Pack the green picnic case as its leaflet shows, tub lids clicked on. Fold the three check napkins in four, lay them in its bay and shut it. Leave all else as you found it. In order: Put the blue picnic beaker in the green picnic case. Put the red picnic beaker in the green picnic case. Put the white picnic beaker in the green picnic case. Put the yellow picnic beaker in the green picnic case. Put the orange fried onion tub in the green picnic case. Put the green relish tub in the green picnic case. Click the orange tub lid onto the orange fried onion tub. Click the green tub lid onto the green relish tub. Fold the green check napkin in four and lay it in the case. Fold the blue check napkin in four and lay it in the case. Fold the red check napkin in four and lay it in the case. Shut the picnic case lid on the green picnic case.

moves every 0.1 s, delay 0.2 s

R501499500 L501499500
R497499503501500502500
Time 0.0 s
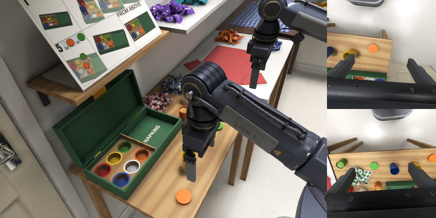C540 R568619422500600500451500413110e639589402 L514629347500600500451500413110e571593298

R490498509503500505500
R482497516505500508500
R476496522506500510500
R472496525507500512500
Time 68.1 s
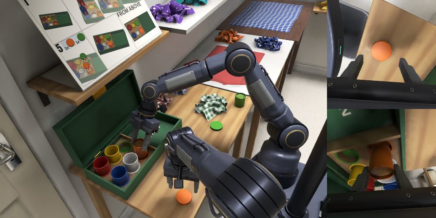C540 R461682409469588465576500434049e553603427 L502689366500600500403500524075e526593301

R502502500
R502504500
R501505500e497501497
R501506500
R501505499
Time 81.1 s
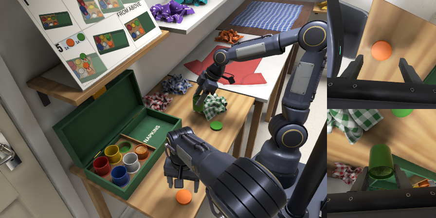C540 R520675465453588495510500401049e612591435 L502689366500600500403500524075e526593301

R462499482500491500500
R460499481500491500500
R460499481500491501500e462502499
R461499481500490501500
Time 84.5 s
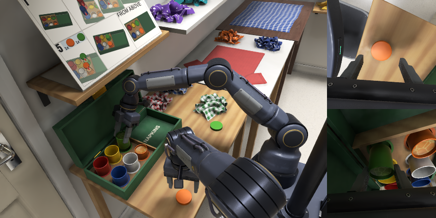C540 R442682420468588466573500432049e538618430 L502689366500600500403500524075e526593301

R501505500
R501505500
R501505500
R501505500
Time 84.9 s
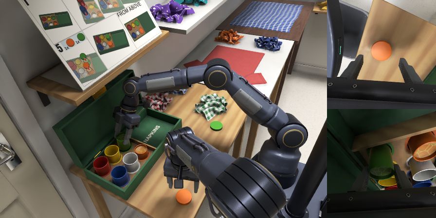C540 R442685420468588466573500432049e537618430 L502689366500600500403500524075e526593301

R501505500
R501505500
R501505500
R501505500
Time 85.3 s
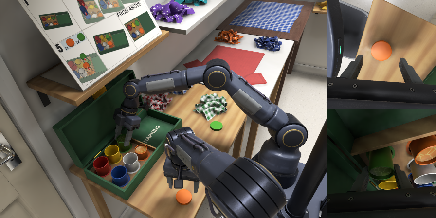C540 R442687420468588466573500432049e537619431 L502689366500600500403500524075e526593301

R501505500
R501504500
R501504500
R501505500e498502498
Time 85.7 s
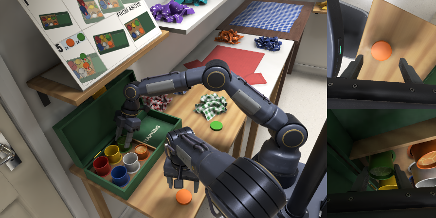C540 R442690420468588466573500432049e537620431 L502689366500600500403500524075e526593301

R501504500e498502498
R501499500e499501501
hold
hold
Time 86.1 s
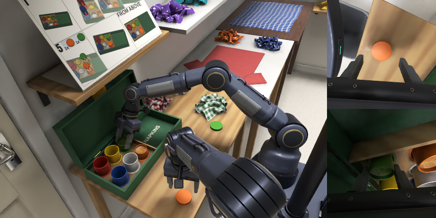C540 R442691420468588466573500432049e536620431 L502689366500600500403500524075e526593301

hold
hold
hold
R501499500500500500509
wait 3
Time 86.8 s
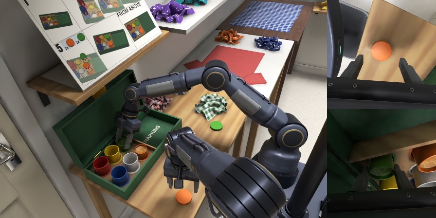C540 R442691420468588466573500432049e536620431 L502689366500600500403500524075e526593301

hold
hold
R502490501
R504480502
R508470504
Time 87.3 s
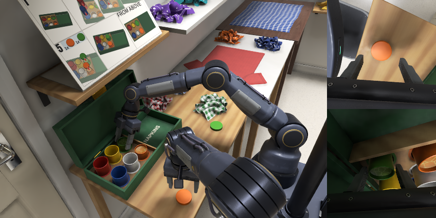C540 R442691420468588466573500432058e536620431 L502689366500600500403500524075e526593301

R515468506501500499510
R525474509502503498500
R533485510503505497514
R532493509503504497500
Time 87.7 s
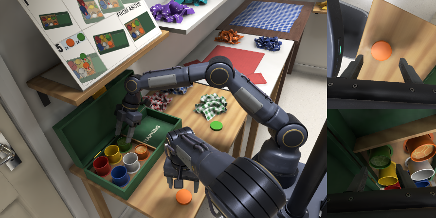C540 R444681422468589466573500432058e540616431 L502689366500600500403500524075e526593301

R523496506502503497500
R512499503
hold
hold
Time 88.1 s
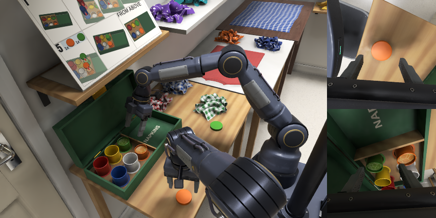C540 R456677426470591471569500427072e550607431 L502689366500600500403500524075e526593301

hold
hold
hold
R509497506501503499500
R519495514501507499503
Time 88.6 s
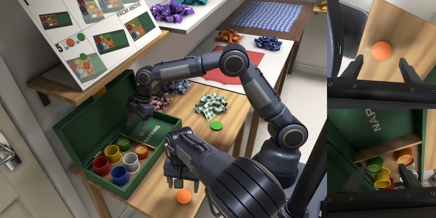C540 R457677426470591472568500427072e550606431 L502689366500600500403500524075e526593301

R529492522501511498500
R535492527501514497500
R538492530501516497500
R539491530501516497500
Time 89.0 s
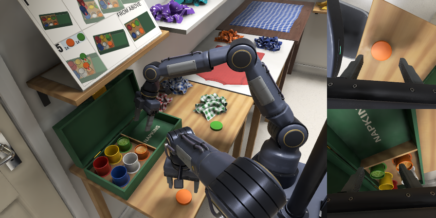C540 R467675435469592478557499418075e559601433 L502689366500600500403500524075e526593301

R539491530501515496500e528487497
R538491529501515496500
R538492530501515496500
R540491531502516496504
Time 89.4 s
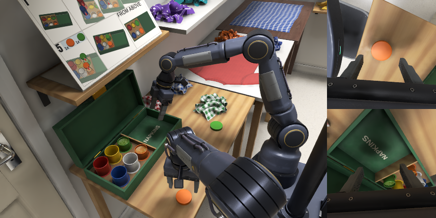C540 R482671448469594486538498407075e572595433 L502689366500600500403500524075e526593301

R540491530502516496500
R539491528501515497505
R539492529501515497500
R540492529501515496504
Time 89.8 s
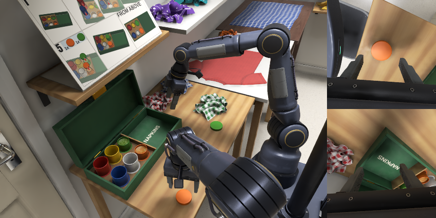C540 R495668459471596494518499402075e581592433 L502689366500600500403500524075e526593301

R541492529501515496500
R541492527500515496504
R541492526499514497500
R542492526499514496504
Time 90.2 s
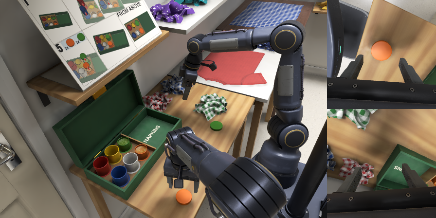C540 R511665472475597501497500400088e591591434 L502689366500600500403500524075e526593301

R542493525499514496500
R541493525499514496504
R542493525499514497500
R541492525500514497500
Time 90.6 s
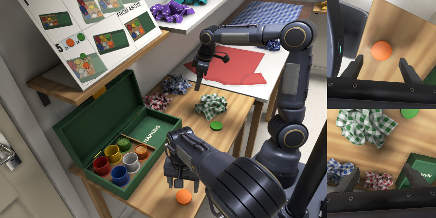C540 R528662484481598504477499403096e600590435 L502689366500600500403500524075e526593301

R538493523500513497500
R532494519499511497504
R525495515499509498500
R518496510500506498500
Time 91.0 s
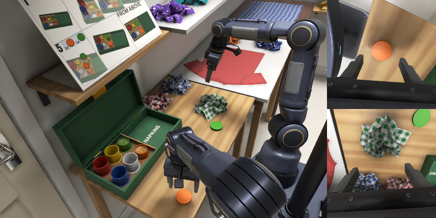C540 R543660494486599506459500409100e606591435 L502689366500600500403500524075e526593301

R510498504
hold
hold
hold
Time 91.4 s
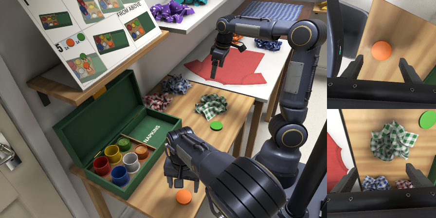C540 R549659498488599507452500412100e607591436 L502689366500600500403500524075e526593301

hold
hold
R500499498
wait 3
L501504499
L501510499
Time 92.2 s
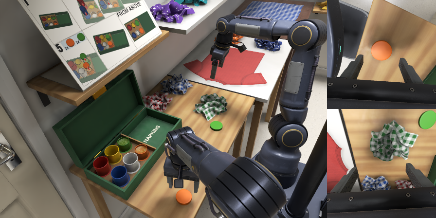C540 R549659498488599507452500412100e607591436 L502689366500600500403500524075e526593301

L501515499
L500518499500500500497
L501520499
L501520499
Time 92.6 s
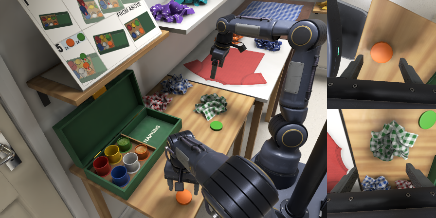C540 R549659498488599507452500412100e607591436 L502693366500600500403500524075e524593302

L501517500
L501511499
L500505499
hold
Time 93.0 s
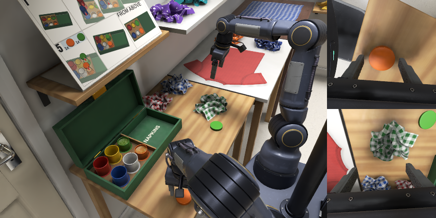C540 R549659498488599507452500412100e607591436 L502701366500600500403500524072e518595305

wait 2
L501500500
L501502500
L501503500
L501503499
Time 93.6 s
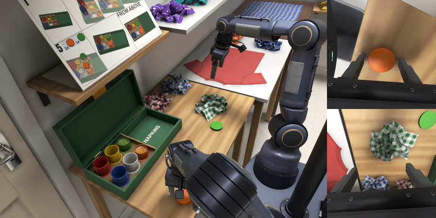C540 R549659498488599507452500412100e607591436 L502702366500600500403500524072e517595306

L500503499
L500503499501500500500
L500503500
L500500499500500500500
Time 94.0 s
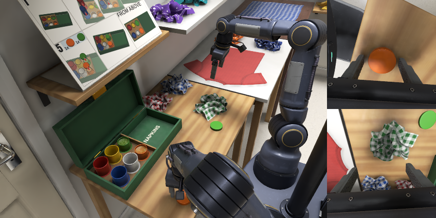C540 R549659498488599507452500412100e607591436 L502704366500600500403500524072e516596306

hold
hold
L501500500
hold
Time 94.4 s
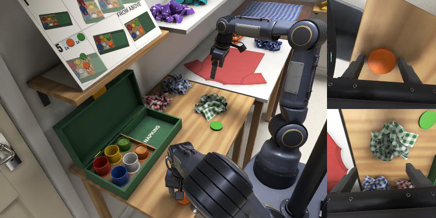C540 R549659498488599507452500412100e607591436 L502704366500600500403500524071e516596306

hold
L501499499500500500497
hold
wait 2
L500499500
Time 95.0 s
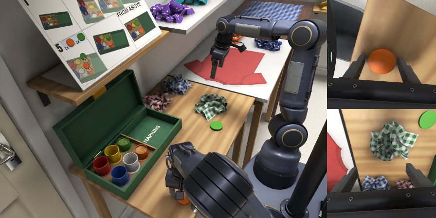C540 R549659498488599507452500412100e607591436 L502704366500600500403500524068e516596306

hold
hold
L501500499501500500497
hold
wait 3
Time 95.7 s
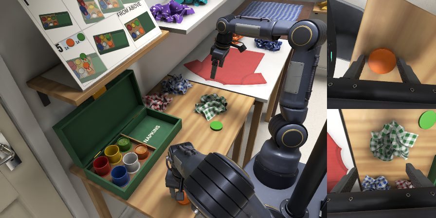C540 R549659498488599507452500412100e607591436 L503704366500600501403500524065e516595306

hold
L500499500500500500494
hold
L500500499500500500494
L501500499
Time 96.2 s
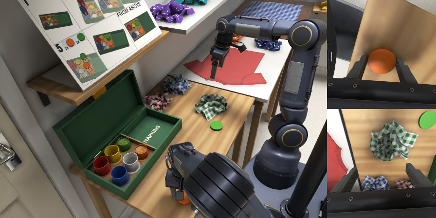C540 R549659498488599507452500412100e607591436 L502704366500600501403500524059e516596306

L501500499500500500494
hold
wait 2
L500491500
L499481502
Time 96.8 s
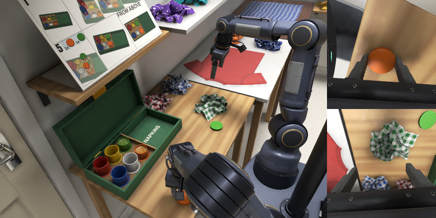C540 R549659498488599507452500412100e607591436 L502704366500600501403500524055e516595306

L498469504
L496464507
L491467514
L486474522
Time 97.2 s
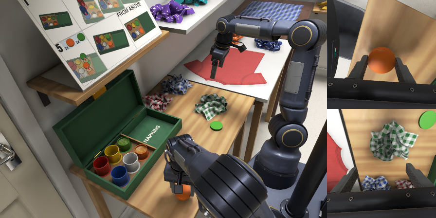C540 R549659498488599507452500412100e607591436 L502695367500600501403500524055e520594304

L481485529
L478493532
L477497534
L477497534
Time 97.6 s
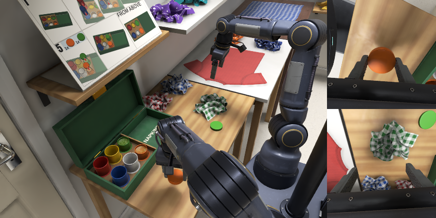C540 R549659498488599507452500412100e607591436 L495685377500600500403500524055e518595306

L478497534
L478497533
L477497533
L475497532
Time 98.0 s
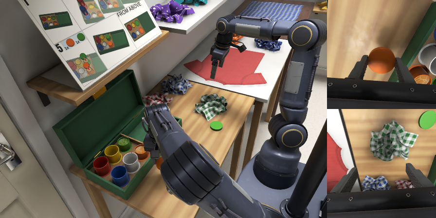C540 R549659498488599507452500412100e607591436 L485684390501600500403500524055e506600318

L472498530
L471499526
L471499522
L475500518
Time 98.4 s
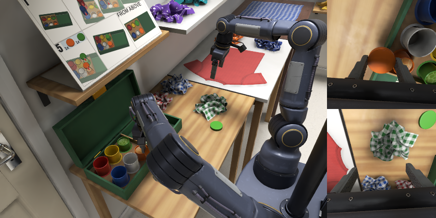C540 R549659498488599507452500412100e607591435 L473684403501600500403501524055e498606329

L482503512
L489506507
L495505502
hold
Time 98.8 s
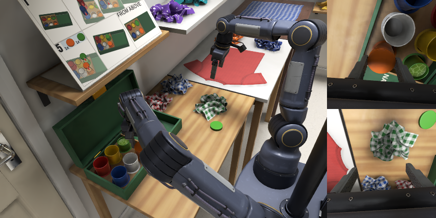C540 R549659498488599507452500412100e608591435 L463684410500600500403500524055e493612338

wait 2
L501500499
L501501500
L501502500
L501503500
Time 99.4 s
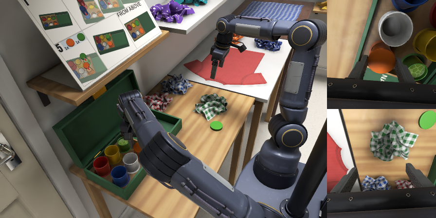C540 R549659498488599507452500412100e608591436 L463686410500600500403500524055e492613338

L501503499
L500503499
L500503499
L501503499
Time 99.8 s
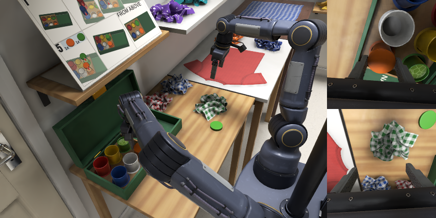C540 R549659498488599507452500412100e607591435 L463687410500600500403500524055e492613339

L501503499
L500503499
L500503499
L500499499
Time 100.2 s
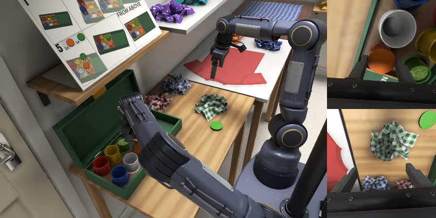C540 R549659498488599507452500412100e607591435 L463688410500600500403500524055e492614339

hold
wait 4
L501501499
L501502499
hold
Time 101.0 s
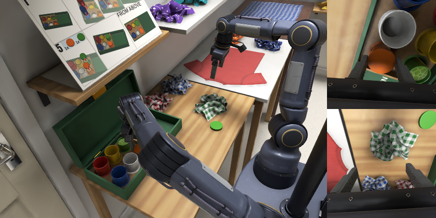C540 R549659498488599507452500412100e607591435 L463688410500600500403500524055e492614339

hold
L501503499
L500504499
hold
hold
L501506499
L501507499
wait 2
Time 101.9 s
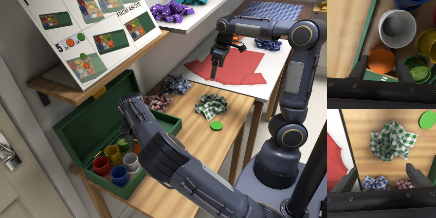C540 R549659498488599507452500412100e607591436 L463689410500600501403500524055e491614339

L500507499
L500508499
hold
hold
L500510499
L501511499
hold
hold
L500512499
L500514499
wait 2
L501509499
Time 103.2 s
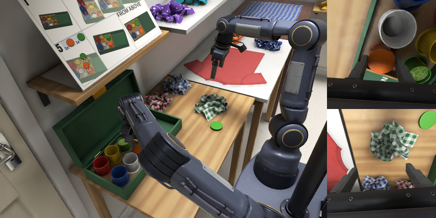C540 R549659498488599507452500412100e607591436 L463689410500600501403500524055e491614339

L501504499
L501499499
L501495499
hold
L501496499
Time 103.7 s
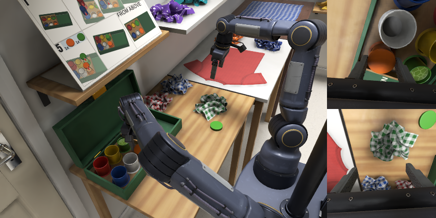C540 R549659498489599507452500412100e607591436 L463689410500600500403500524055e492614339

L500498499
hold
hold
hold
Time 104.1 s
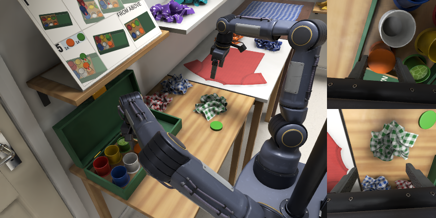C540 R549659498488599507452500412100e608591435 L463688410500600500403500524055e492613339

hold
L501501499
L501502499
L500503499
L500502499
hold
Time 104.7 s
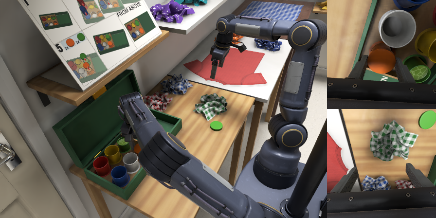C540 R549659498488599507452500412100e608591435 L463688410500600500403500524055e492613339

hold
L501500499500500500511
hold
hold
hold
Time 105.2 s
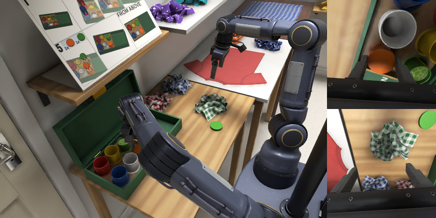C540 R549659498488599507452500412100e608591435 L463689410500600501403500524055e492614339

hold
L500499499
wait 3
L501489499
L503480500
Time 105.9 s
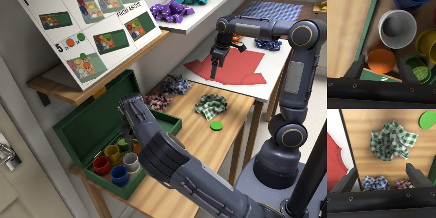C540 R549659498488599507452500412100e608591435 L463689410500600500403500524066e492614339

L514477506
L527482512500499500500
L537490517
L541498518500499500503
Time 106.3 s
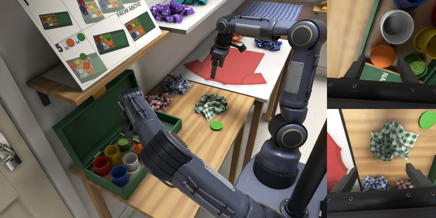C540 R549659498488599507452500412100e608591436 L466682412500600501403500524066e495611340

L542501519
L542501519500499500500
L541501519
L542501519500499500500
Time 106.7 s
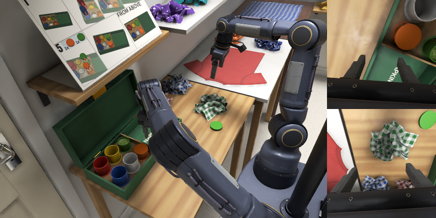C540 R549659498488599507452500412100e607591435 L480681420500600500403500523069e498609344

L541501518
L543501519500499499500
L541501519500499499503e511504521
L541501519500499500500e512505521
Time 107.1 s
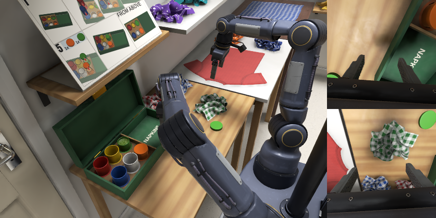C540 R549659498488599507452500412100e607591435 L497681429500600500402500522069e503608352

L542501519
L543501519500499500500
L542501519
L541503518
